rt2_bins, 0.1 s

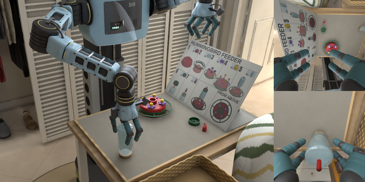R 520 -240 103, 0 -1 -100, 100 0 0, 65, tips 19 -40 125, 19 40 125, -19 41 125, -19 -40 125. L 446 156 378, 0 0 -100, 0 -100 0, 45, tips 19 31 115, 19 -31 115, -19 -31 115, -19 31 115. Base. Camera 1225 -672 711, -73 50 -46, 55 83 1

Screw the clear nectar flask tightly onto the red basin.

0 128 128 128 128 128 128 168 128 132 124 128 125 126 128 125 126 128 131 126 128 128 128 128 128 128 151 128 128 128 128 128 128 128 128 128 128 128 128 128 128 128
